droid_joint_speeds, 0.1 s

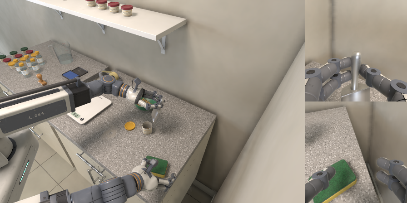R joints -19 78 20 28 -28 58, 619 89 92, 66 47 -58, 56 -83 -4, 64, tips 0 -41 145, 12 40 147, -12 40 147. L joints 35 81 51 83 -60 1, 647 330 202, 88 -44 -19, -43 -90 9, 7, tips 0 12 145, 12 -13 146, -12 -12 146. Torso joints 685. Camera 530 -238 735, 11 74 -67, 99 -15 0

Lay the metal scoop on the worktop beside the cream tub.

[0.00, 0.00, 0.001, 0.00, 0.00, 0.00, 0.50, 0.000, 0.000, 0.000, 0.000, 0.000, 0.000, 0.000, 0.000, 0.000, -0.18, 0.21, 0.044, -0.87, -0.01, 0.89, 1.00, 0.000, 0.000, 0.000, 0.000, 0.000, 0.000, 0.000, 0.000, 0.000, 0.000]
